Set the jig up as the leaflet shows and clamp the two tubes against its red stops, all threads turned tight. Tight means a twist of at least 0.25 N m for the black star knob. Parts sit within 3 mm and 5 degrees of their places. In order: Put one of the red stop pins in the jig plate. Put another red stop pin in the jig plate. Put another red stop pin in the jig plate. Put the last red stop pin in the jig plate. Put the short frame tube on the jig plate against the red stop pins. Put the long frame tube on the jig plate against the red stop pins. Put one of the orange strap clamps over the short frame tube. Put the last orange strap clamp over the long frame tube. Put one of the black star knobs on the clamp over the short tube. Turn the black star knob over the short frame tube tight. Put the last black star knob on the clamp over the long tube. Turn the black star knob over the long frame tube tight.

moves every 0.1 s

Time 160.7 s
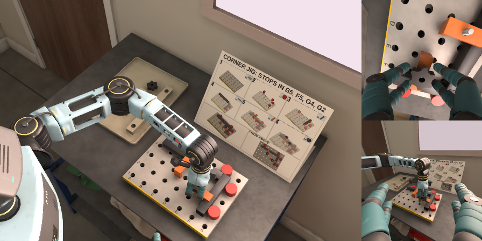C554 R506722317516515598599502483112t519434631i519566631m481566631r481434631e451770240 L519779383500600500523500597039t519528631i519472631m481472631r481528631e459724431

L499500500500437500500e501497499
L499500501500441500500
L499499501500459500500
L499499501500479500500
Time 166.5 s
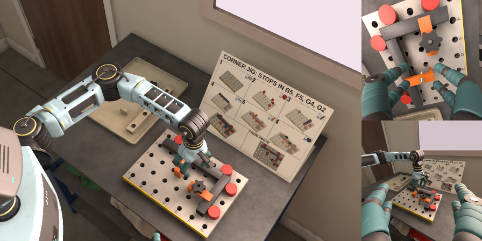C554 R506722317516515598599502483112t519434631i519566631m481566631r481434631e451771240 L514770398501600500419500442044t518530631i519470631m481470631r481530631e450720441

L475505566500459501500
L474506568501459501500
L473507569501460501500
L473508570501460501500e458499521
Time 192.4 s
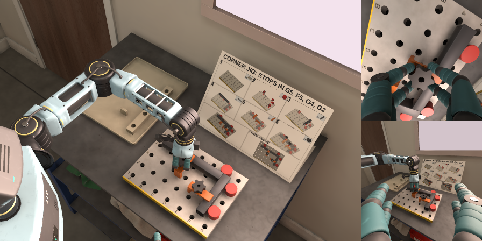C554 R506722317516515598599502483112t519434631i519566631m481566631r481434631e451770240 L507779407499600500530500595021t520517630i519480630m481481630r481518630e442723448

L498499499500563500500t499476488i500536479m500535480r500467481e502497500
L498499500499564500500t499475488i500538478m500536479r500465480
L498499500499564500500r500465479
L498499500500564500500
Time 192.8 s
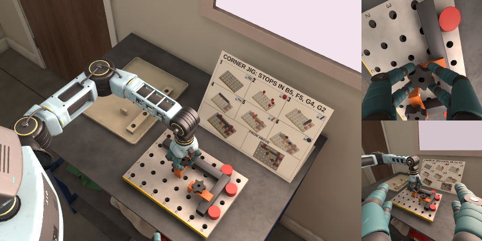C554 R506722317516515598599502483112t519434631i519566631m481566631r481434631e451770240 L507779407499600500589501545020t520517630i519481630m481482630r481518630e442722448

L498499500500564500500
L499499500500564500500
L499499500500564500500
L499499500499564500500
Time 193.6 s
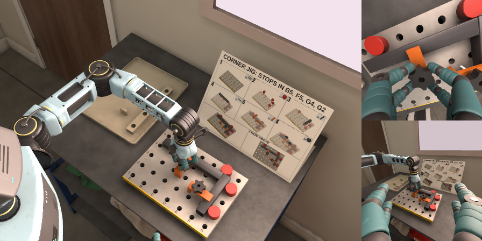C554 R506722317516515598599502483112t519434631i519566631m481566631r481434631e451770240 L507779407499600500553501415020t520517630i519481630m481482630r481518630e442722448

L499499500500564500500
L499499500499564500500
L499499500499564500500
L499499500499564500500
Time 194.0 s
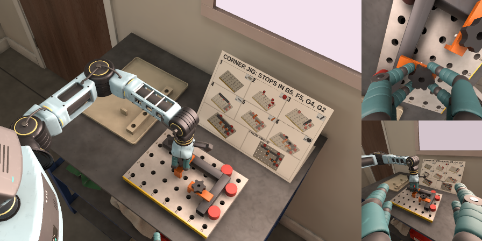C554 R506722317516515598599502483112t519434631i519566631m481566631r481434631e451770240 L507779407500600500467500406020t520517630i519481630m481482630r481517630e442723448

L499499500500564500500e502497500
L499499500500564500500
L499499500500564500500
L499499500500564500500t498476488i501537478m501535478r501466479
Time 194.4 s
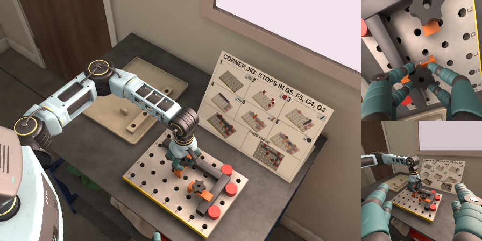C554 R506722317516515598599502483112t519434631i519566631m481566631r481434631e451770240 L507779407500600500409500458020t520517630i519481630m481482630r481517630e442722448

L499499499500563500500i501537478m501535478r501466479
L499499499500563501500i501537478m501535478r501466479
L499499499500560501500i501537478m501535478r501466479
L499499499500542500500i501537478m501535478r501466479
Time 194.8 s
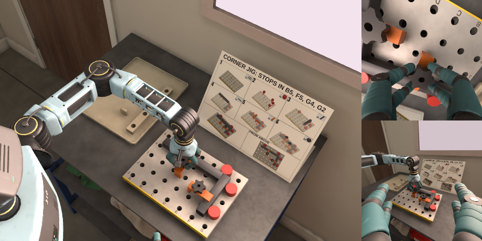C554 R506722318516515598599502483112t519434631i519566631m481566631r481434631e451770240 L507779407500600500405500531020t520517630i519481630m481482630r481517630e442723448

L499499499500521500500i502537478m502535478r502466479
Li502537478m502535478r502466479
Lt498478490i502534481m502532482r502469482
Lt498476489i502537478m502535479r502466479
Lt499481492i501529485m501528486r501473486
Lt500493498i501511497m501510497r501490497
L499498499500499500500t500501500i500499500m500499500r500501500
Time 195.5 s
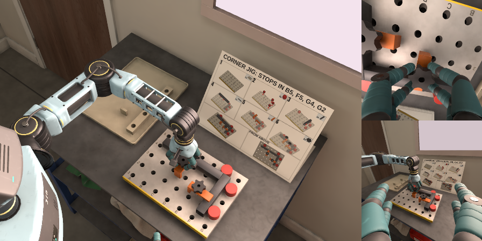C554 R506722317516515598599502483112t519434631i519566631m481566631r481434631e451770240 L507779407500600500409500541021t520518630i519480630m481482630r481518630e442723448

L499499499500497500500t500503500i500497500m500497500r500503500
L499499499500494500500t500504500i500496500m500496500r500504500
L499499499501485500500t499508500i500493500m500493500r500507500
L499499500501474500500t499508500i500492500m500492500r500508500
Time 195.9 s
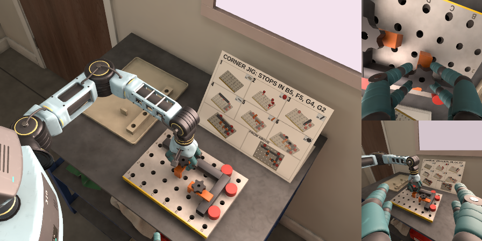C554 R506722317516515598599502483112t519434631i519566631m481566631r481434631e451770240 L507779407499600500406499534032t520523631i519476631m481477631r481523631e442723448

L499499500500458500500t499505500i500497500m500495500e501497500
L499500500500446499500t499501500m500498500r500502500
L499500500500438499500
L499499500500436500500
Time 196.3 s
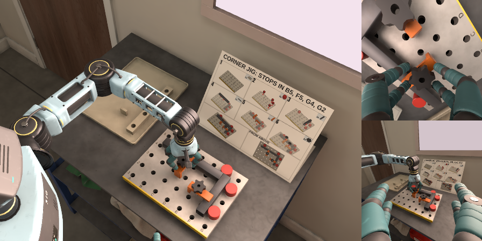C554 R506722317516515598599502483112t519434631i519566631m481566631r481434631e451770240 L507779407500600500403500475040t519528631i519472631m481472631r481528631e442722448

L499499500500435500500
L499499500500435500500
L498500500501435500500
L498500500501435500500e501498500
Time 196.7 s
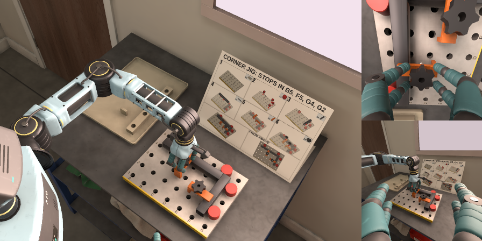C554 R506722317516515598599502483112t519434631i519566631m481566631r481434631e451770240 L507779407499600500443500418039t519528631i519472631m481472631r481528631e442723448

L499500500501435500500
L499499500500435499500
L499499500500435499500
L499499500500435500500
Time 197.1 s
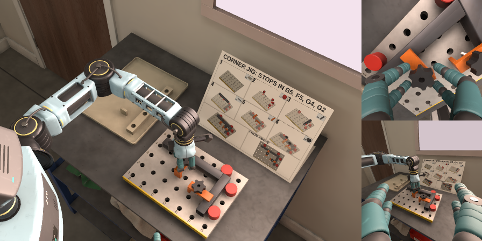C554 R506722317516515598599502483112t519434631i519566631m481566631r481434631e451770240 L507779407500600500520500402039t519528631i519472631m481472631r481528631e442723448

L499499500501435500500
L499499500501435500500e502498499
L499500500501435500500
L499500500500435500500
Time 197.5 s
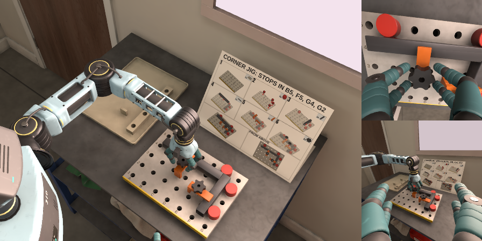C554 R506722317516515598599502483112t519434631i519566631m481566631r481434631e451770240 L507779407500600500590501456039t519528631i519472631m481472631r481528631e442722448

L499500499500436500500
L499499500500435500500
L499499500501435500500
L499499500501435500500e501498500
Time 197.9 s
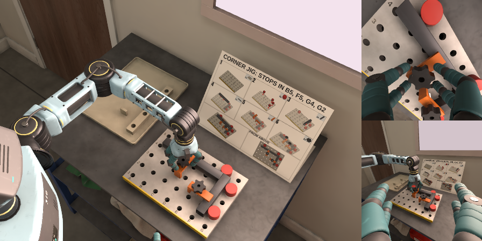C554 R506722317516515598599502483112t519434631i519566631m481566631r481434631e451770240 L507779407499600500594500535039t519528631i519472631m481472631r481528631e442723448

L499500499500435500500
L499500500500435500500
L499499500500435500500
L499499500500435500500
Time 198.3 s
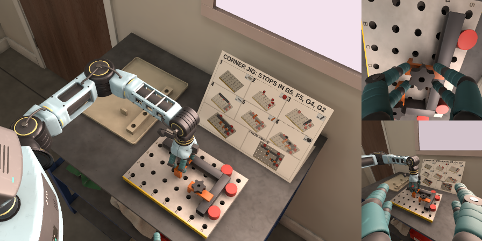C554 R506722317516515598599502483112t519434631i519566631m481566631r481434631e452770240 L507779407499600500540500592039t519528631i519472631m481472631r481528631e442723448

L499499500501435500500
L499500500501439500500e502498499
L499500500500458500500
L499499500500479499500
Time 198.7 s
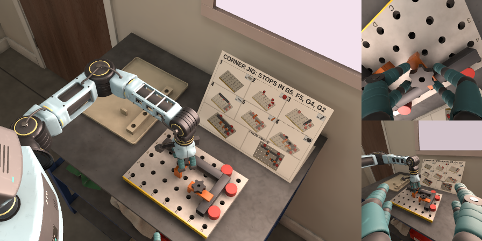C554 R506722317516515598599502483112t519434631i519566631m481566631r481434631e451770240 L507779407499600500469499595039t519528631i519472631m481472631r481528631e443722448

hold
L499499500500499500500
hold
hold
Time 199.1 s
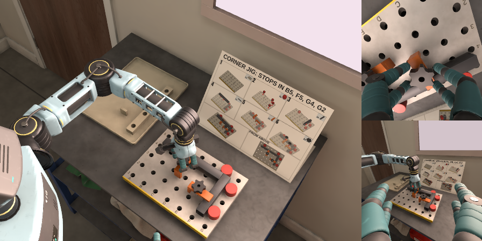C554 R506722317516515598599502483112t519434631i519566631m481566631r481434631e451770240 L507779407499600500463499593039t519528631i519472631m481472631r481528631e442722448

Lt500496500i500504500m500504500r500496500
L498500500500501500500
Lt500496500i500504500m500504500r500496500
L499499500500502500500t500496500i500504500m500504500r500496500
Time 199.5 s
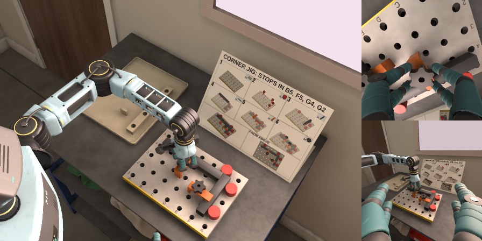C554 R506722317516515598599502483112t519434631i519566631m481566631r481434631e451770240 L507779407499600500464499593032t519524631i519476631m481476631r481525631e442722448

L499499500500503500500t500496500i500504500m500504500r500496500
L499499499500507500500t500496500i500504500m500504500r500496500
L499499500500518500500t500501500i500499500m500499500r500496500
L499500500500531500500t500496499i500506498m500506498r500494498
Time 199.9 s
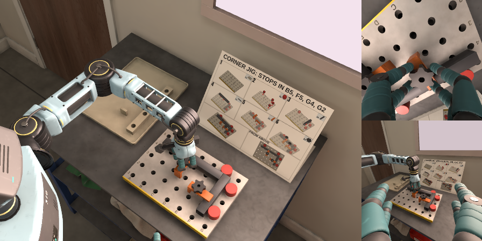C554 R506722317516515598599502483112t519434631i519566631m481566631r481434631e451770240 L507779407499600500473499596027t519521631i519478631m481478631r481522631e442722448

L499500500500546500500t500486495i500522492m500522492r500479492
L499500499499556500500t500478490i500534483m500534484r500468484
L499499500499562500500t500475488i500538478m500538479r500463479
L499499500500564500500m500536479r500463478
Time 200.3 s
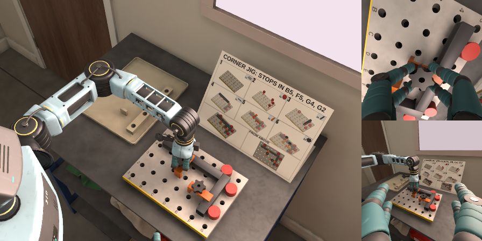C554 R506722317516515598599502483112t519434631i519566631m481566631r481434631e451770240 L507779407499600500536500593021t520518629i519481630m481481630r481519630e442723448

L499499500500564500500e501497500
L499499500500564500500r500464479
L499499500500564500500
L499499500500565500500
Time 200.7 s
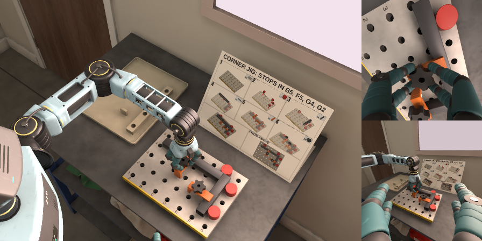C554 R506722317516515598599502483112t519434631i519566631m481566631r481434631e451770240 L507779407499600500592501540020t520517629i519481630m481482630r481519630e443722448

L499499500500565500500
L499499500499564500500
L499499500499564500500
L499499500499564499500
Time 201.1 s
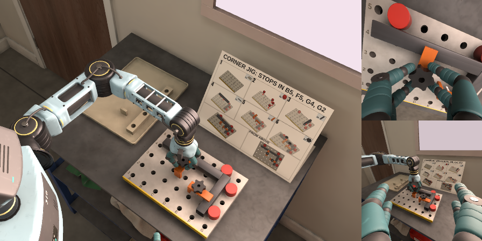C554 R506722317516515598599502483112t519434631i519566631m481566631r481434631e451770240 L507779407499600500592501462020t520517629i519481630m481482630r481518630e443723448

L499499500500565499500e500497501
L499499500500564500500
L499499500500564500500
L499499500499564500500t498478490i501537478m501535479r501464479
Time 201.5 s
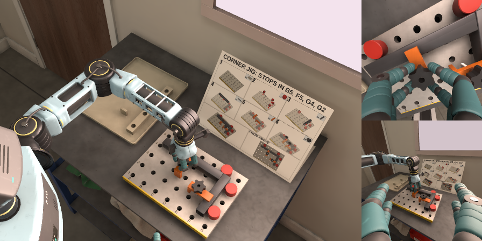C554 R506722317516515598599502483112t519434631i519566631m481566631r481434631e451770240 L507779407499600501537501407020t520517629i519481630m481482630r481518630e443722448

L499499500499565500500
L499499500499565500500
L499499500500564500500
L499499500500564500500
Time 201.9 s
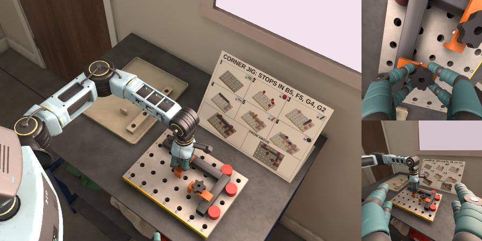C554 R506722317516515598599502483112t519434631i519566631m481566631r481434631e451770240 L507779407500600500459500409020t520517629i519481630m481482630r481519630e442723448

L499499500500564500500e501497500
L499499500499565500500
L499499500499564501500i501537478m501535479r501464479
L499499500500564501500i501537478m501535479r501464479
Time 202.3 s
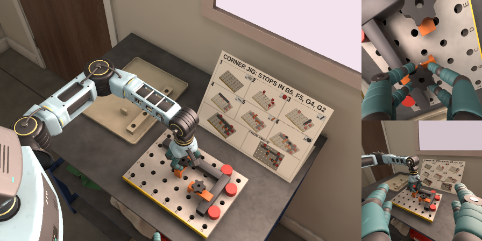C554 R506722317516515598599502483112t519434631i519566631m481566631r481434631e451770240 L507779407500600500410500457020t520517629i519481630m481482630r481518630e442722448

L499499500500564500500i501537478m501535479r501464479
L499499500500561500500i501537479m501535480r501464479
L499499500500542500500i501537479m502535480r501464479
L499499500500521500500i502537478m502535479r502464479
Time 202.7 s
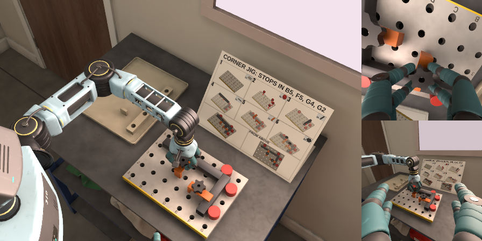C554 R506722317516515598599502483112t519434631i519566631m481566631r481434631e451770240 L507779407500600500407500536020t520518629i519481630m481482630r481518630e442723448

Li502537478m502535479r502464479
Li502537478m502535480r502464479
Li502537478m502535480r502464479
Lt499483493i501529485m501528486r501472486
Lt499494498i501511496m501510496r501490496
L499499500500499500500t500501500i500499500m500499500r500501500
L499499500500497500500t500503500i500497500m500497500r500503500
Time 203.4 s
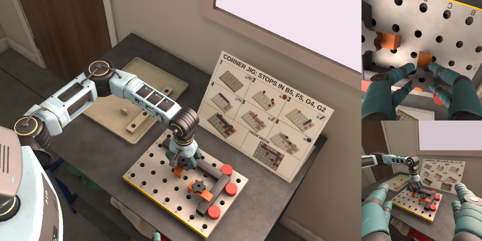C554 R506722317516515598599502483112t519434631i519566631m481566631r481434631e451770240 L507779407500600500409500541024t520519630i519479630m481480630r481520630e442723448

L499499500500494500500t500504500i500496500m500495500r500504500
L499499499500485500500t499507500i500494500m500493500r500506500
L499499499500474500500t499507501i500494500r500506500
L499499500500460500500t499504502i500497501m500496501r500504501e502498499
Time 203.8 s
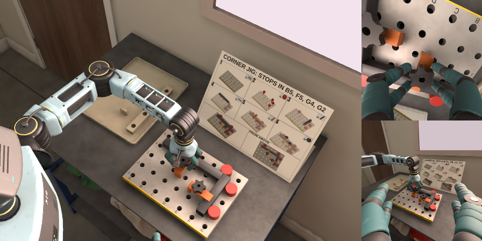C554 R506722317516515598599502483112t519434631i519566631m481566631r481434631e451770240 L507779407500600500403500525036t520526630i519474630m481474630r481526630e442723448

L498499500501448500500t499501501
L498500500501441500500
L499500500500438500500
L499499500500438500500
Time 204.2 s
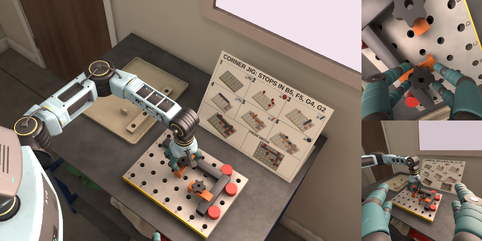C554 R506722317516515598599502483112t519434631i519566631m481566631r481434631e451770240 L507779407499600500409500458039t519527631i519472631m481472631r481528631e442723448

L499499500500438500500
L499499500500438500500e501498500
L499500500501438499500
L499499500501438499500
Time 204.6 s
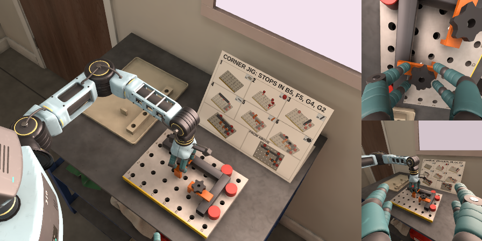C554 R506722317516515598599502483112t519434631i519566631m481566631r481434631e452770240 L507779407499600500464500407039t519527631i519472631m481472631r481528631e442723448

L499499500500438499500
L499499500500437500500
L499500500500437500500
L499500500500438500500e502498499
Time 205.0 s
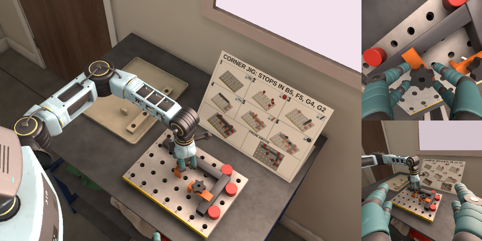C554 R506722317516515598599502483112t519434631i519566631m481566631r481434631e452770240 L507779407500600500540500408038t519527631i519472631m481472631r481528631e442723448

L499500500501438500500
L499499500501438500500
L499499499500438500500
L499499499500438500500
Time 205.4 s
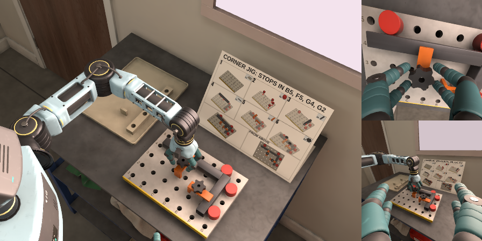C554 R506722317516515598599502483112t519434631i519566631m481566631r481434631e451770240 L507779407499600500589501454038t519527631i519472631m481472631r481528631e442723448

L499500500500438500500
L499500500501438500500
L499500500501438500500e502498499
L498499500501438500500
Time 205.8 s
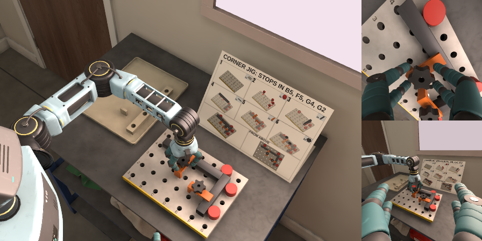C554 R506722317516515598599502483112t519434631i519566631m481566631r481434631e451770240 L507779407500600500593500538038t519527631i519472631m481472631r481528631e442723448

L498499500500438500500
L499499500500438500500
L499499500500438500500
L499500500500438500500
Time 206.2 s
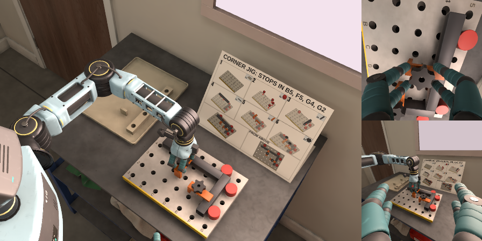C554 R506722317516515598599502483112t519434631i519566631m481566631r481434631e451770240 L507779407499600500540500592038t519527631i519472631m481472631r481528631e442723448

L499500500500438500500
L499500500500437500500e502499499
L499499500501441500500
L499499500501459500500
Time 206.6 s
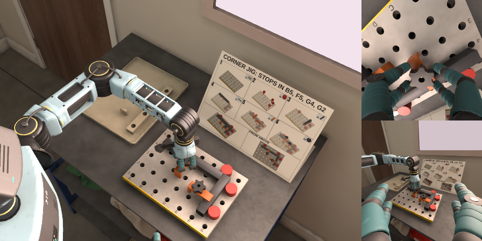C554 R506722317516515598599502483112t519434631i519566631m481566631r481434631e451770240 L507779407499600500465500594038t519527631i519472631m481472631r481528631e442723448

hold
hold
hold
hold
Lt500495500i500506500m500505500r500495500
